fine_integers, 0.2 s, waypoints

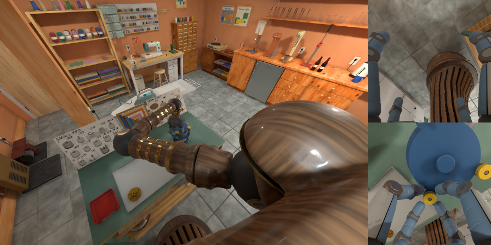R 662 -383 1009, 0 0 -100, -99 -14 0, 37, tips 0 -28 179, 29 0 179, 0 28 179, -29 0 179. L 50 564 866, 0 0 -100, 97 23 0, 195, tips 0 110 179, 110 0 179, 0 -110 179, -110 0 179. Base. Head -36 46. Camera 99 -46 1792, 56 -41 -72, -59 -81 0
66150,-38254,100852,-23726,20535,12,3678,0,-2835,17902,2886,19,17875,23,2803,17884,-2868,18,17886,4957,56351,86601,19542,24587,57,19540,0,10975,17884,10983,4,17879,0,-10968,17887,-10979,2,17881,0,0,0,-6295,8001

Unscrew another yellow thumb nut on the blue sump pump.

66203,-38235,100906,-19055,24947,-3,3707,0,-2853,17909,2862,42,17901,22,2784,17875,-2881,18,17883,4951,56349,86626,19544,24592,54,19540,0,10975,17884,10983,4,17879,0,-10968,17887,-10979,2,17881,3,4,0,-6291,8002
